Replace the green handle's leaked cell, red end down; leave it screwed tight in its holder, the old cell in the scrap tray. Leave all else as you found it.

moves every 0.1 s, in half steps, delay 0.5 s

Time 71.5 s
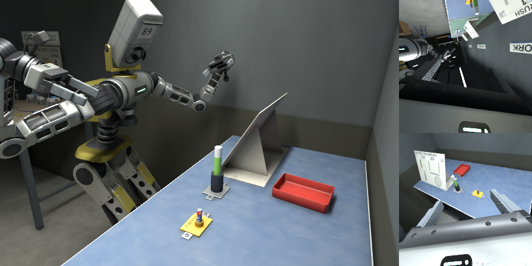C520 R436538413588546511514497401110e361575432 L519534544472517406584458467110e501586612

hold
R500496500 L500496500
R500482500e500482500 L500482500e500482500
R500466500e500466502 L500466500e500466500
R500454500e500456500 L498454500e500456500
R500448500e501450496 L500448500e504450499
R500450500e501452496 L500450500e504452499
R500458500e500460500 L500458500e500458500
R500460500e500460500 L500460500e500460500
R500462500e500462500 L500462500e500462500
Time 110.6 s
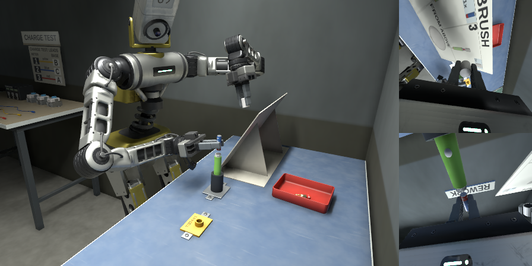C520 R521581447585476453549500587013e430583417 L544559485520594472549466420023e564531560

R498512500
R498516498
R500516500
R500516500
R500512500
R500508500
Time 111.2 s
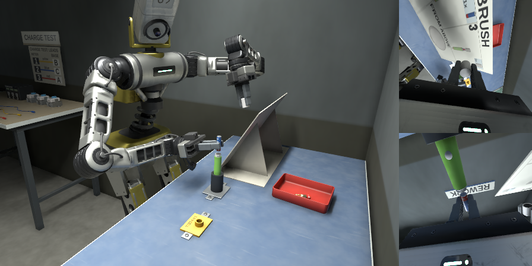C520 R521583447585476453549500587013e430584418 L544559485520594472549466420023e564531560

hold
hold
hold
R500500500500500500510
R500500500500500500506
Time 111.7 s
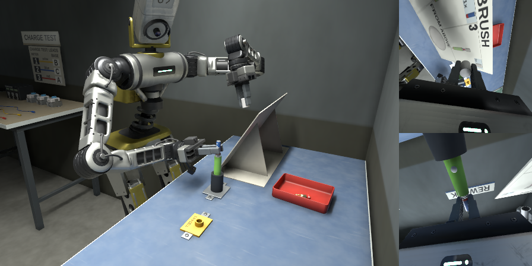C520 R520586447585476453549500587013e429584419 L544559485520594472549466420023e564531560

hold
hold
R500500500500500500521
hold
hold
hold
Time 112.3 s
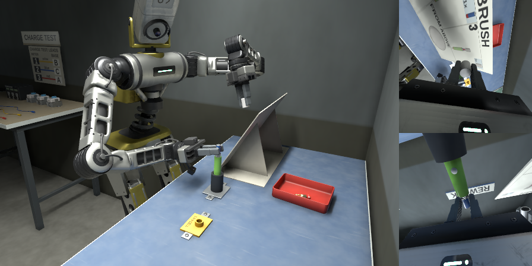C520 R520586447585476453549500587019e429584419 L544559485520594472549466420023e564531560

R500502498502500502500 L495504493500500502500
R502508498505500505500 L487508482505500503500
R504518497508500513500 L475516465509500505500
R506528497511500521500 L462526447511500509500
R507534495514500526500e501496496 L452532434514500510500
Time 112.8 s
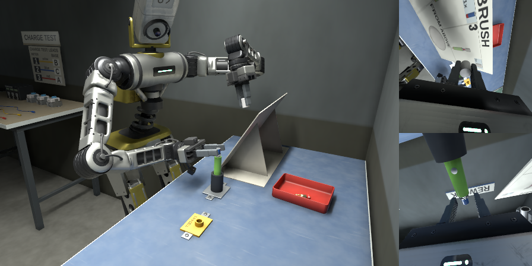C520 R520586447585476453549500587040e429584419 L544559485520594472549466420023e564531560

R508536497516500528500e503494494 L447534427516500512500
R506530497513500524500 L447534425516500512500
R504522497508500517500 L447536425516500512500
R502512498505500509460 L447536427516500512500
L452538432514500510500
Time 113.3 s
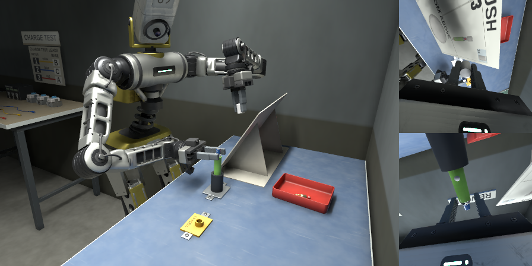C520 R522592447587493451549500587040e429584418 L536564473514597481551476418023e563532544

R500502500 L462542447509500509500
L475548465505500505500
L489548481503500504500
L497546492
L500536498
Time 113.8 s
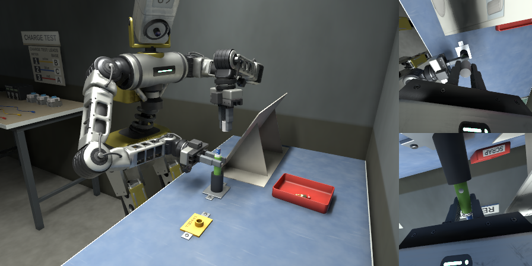C520 R523597446587508451549500587023e429584418 L521575452502600498553497415023e552535518

L500524500
L500512500
hold
hold
hold
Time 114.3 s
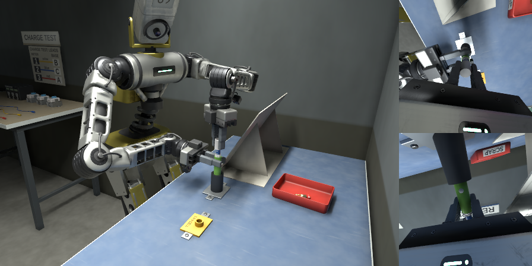C520 R523597446587508451549500587023e429584418 L518586448500600500553500415023e547541514

L500502500505500491500e492486487
L498504498510500484500
L498504498509500489500
L500506500503500494500
R500502502500500502500 L504506501
L505504503
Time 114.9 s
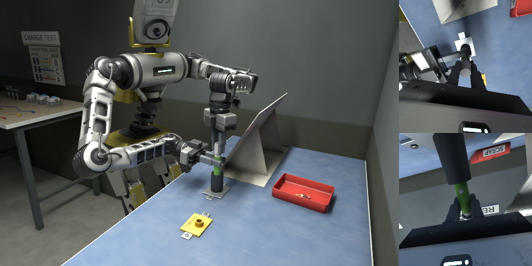C520 R523597446587508451549500587023e429584418 L518588448500600500554500416023e547541513

L502506502495500509500
L500512500490500517500
L500508498492500513500
L500504498
hold
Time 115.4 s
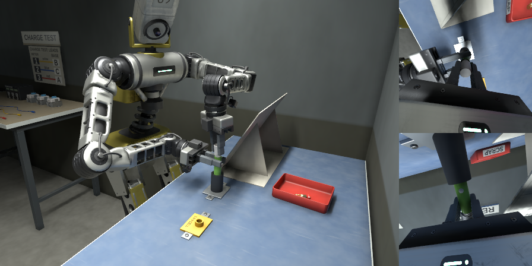C520 R523597446587508451549500587023e429584418 L518589448508600505553500415023e545540511

hold
L500504498498546502500
L498504498498590502500
L498504498498606502500
L498504498500608502500e502490500
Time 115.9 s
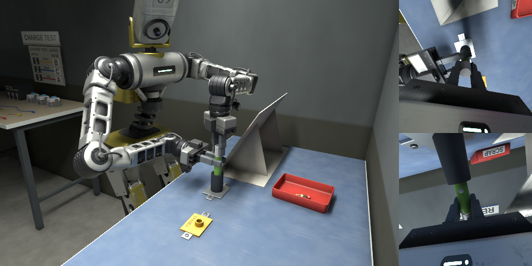C520 R523597446587509451549501587023e429584418 L519590449501600501553500415023e547542514

L500504498500608502500
L500504498501608504500
L500504500500608502500
L498504500500608502500e502494502
L498504500502608502500
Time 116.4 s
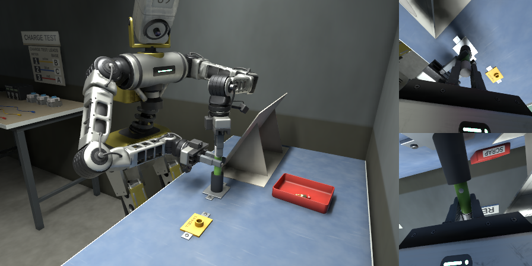C520 R523597446587509451549501587023e429584418 L519590449501600500494500400023e548541514

L500504500502608502500
L500504500502608500500
L500504500502608500500e500488498
L500504500502608500500
L500504500502608500500
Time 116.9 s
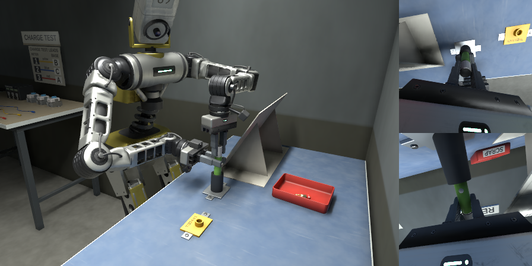C520 R523597446587509451549500587023e429584418 L518590448500600499408500461023e548539514

L500504500500608500500
L500504500500608498500
L502504500500608498500
L502504500500608498500e500492498
L502504498500608498500
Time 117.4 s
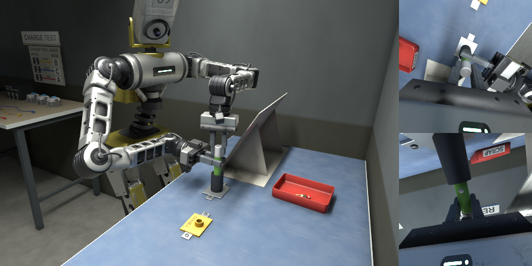C520 R523597446587509451549500587023e429584418 L518590448500600500413500549023e548537514

L502504498500608498500
L502504498500608498500
L502504498498608498500e500492498
L502504498498608498500
L502504498498608498500
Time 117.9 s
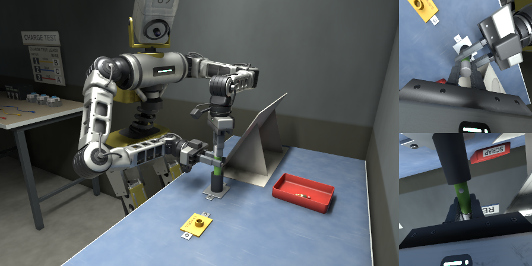C520 R523597446587508451549500587023e429584418 L518591449499600500495500600023e549536514

L502504498498608500500
L502504498498604500500
L500504498498580500500
L500504498498552500510e503496504
L500504498498526500500
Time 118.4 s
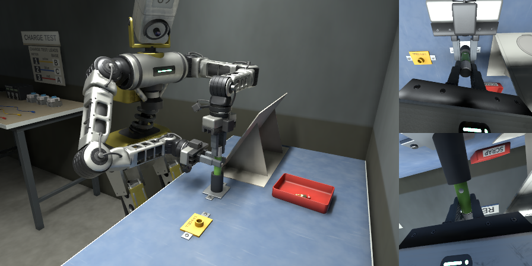C520 R523597446587508451549500587023e429584418 L518591449500600501582500557023e548535514

L500502498498510500500
hold
L500500500498492500500
L500500500500454500500
L500500500500412500500
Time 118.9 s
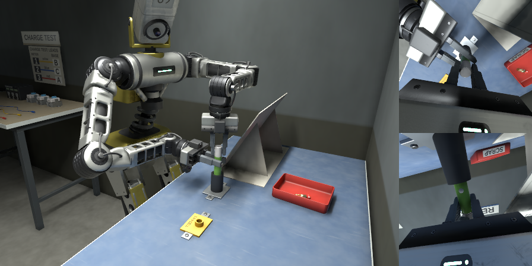C520 R523597446587509451549500587023e429584418 L518591449500600501599500489033e548535514

L500500500500394500500
L500500500500390500500e500500500
L500500498500390500500
L500500498500390500500
L500500500500390500500e500502500
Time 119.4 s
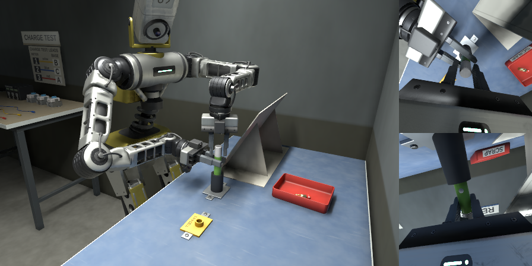C520 R523597446587509451549500587023e429584418 L518591448500600500599500511033e549536514

L502500500500390500500
L502500500500392500500
L500500500500392500500e500502500
L500500502500390500500
L500500500500390500500
